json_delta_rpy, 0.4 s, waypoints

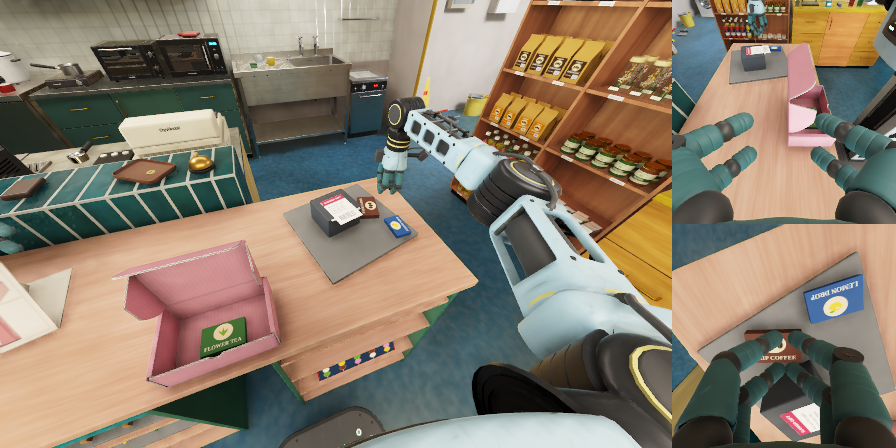R 613 -364 973, 2 5 -100, -96 29 -1, 4, tips 19 -9 131, 19 12 131, -19 9 131, -19 -7 131. L 463 347 1130, 1 -88 -47, -100 -1 0, 52, tips 19 34 117, 19 -34 117, -19 -34 117, -19 34 117. Base. Head -20 45. Camera 131 -27 1386, 66 -24 -71, -34 -94 0

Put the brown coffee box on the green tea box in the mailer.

{"right": {"position": {"x": 22.2, "y": 25.4, "z": -18.9}, "rotation": {"roll": 0.0, "pitch": 0.1, "yaw": 0.4}, "grip": 0.76, "thumb": {"thumb_x": 0.0, "thumb_y": -45.1, "thumb_z": 0.8}, "index": {"index_x": 0.0, "index_y": 44.7, "index_z": 0.4}, "middle": {"middle_x": 0.0, "middle_y": 47.6, "middle_z": 0.4}, "ring": {"ring_x": 0.0, "ring_y": -49.7, "ring_z": 0.5}}, "left": {"position": {"x": -0.1, "y": 0.0, "z": -0.1}, "thumb": {"thumb_x": 0.0, "thumb_y": 0.0, "thumb_z": 0.1}, "index": {"index_x": 0.0, "index_y": -0.3, "index_z": -0.3}, "middle": {"middle_x": 0.0, "middle_y": 0.0, "middle_z": 0.5}, "ring": {"ring_x": 0.0, "ring_y": 0.0, "ring_z": 0.5}}, "base": {"forward": -0.2, "left": 0.2, "turn_left": 0.0}}
